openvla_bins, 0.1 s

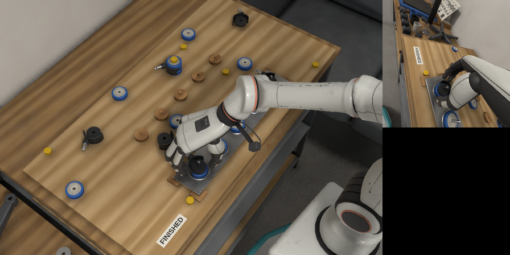R 16 102 1307, 0 57 82, -99 12 -8, 62, tips 22 24 177, 34 108 178, 9 108 178, -14 57 89, -31 56 81. Base. Camera 1190, -1 -58 -82

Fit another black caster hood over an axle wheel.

127 122 121 128 129 129 117 128 128 128 128 128 128 128 128 128 128 128 129 129 127 129 128 128 128
